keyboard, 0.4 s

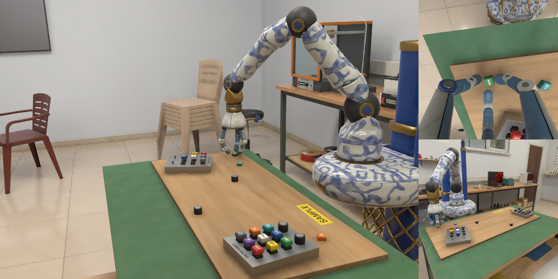R 81 426 1455, -1 100 0, -34 0 -94, 28, tips 0 -22 146, 19 11 147, -19 11 147. Base. Camera 462, -1 25 97, 100 4 0

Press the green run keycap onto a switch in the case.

> f9 x3 thumb 0 2 -1 index -2 -1 0 middle 3 -1 0
